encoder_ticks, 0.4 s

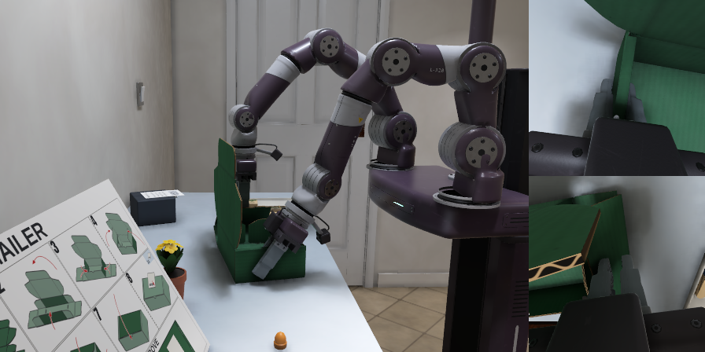R joints -8 28 23 87 -2 42 3, 484 -136 94, 0 -2 -100, 10 -99 2, 13. L joints -12 3 71 85 35 -18 -20, 483 141 27, 59 5 -81, 8 -100 -1, 13. Torso joints 698. Base. Camera 639 1087 413, -17 -97 -19, -99 17 1
1961,2364,2312,3037,2031,2527,2081,13,1915,2084,2860,3017,2442,1848,1816,13,698,0,0,2048

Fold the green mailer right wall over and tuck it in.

1944,2361,2308,3035,2037,2535,2093,14,1913,2085,2875,3006,2430,1836,1828,4,698,0,0,2048
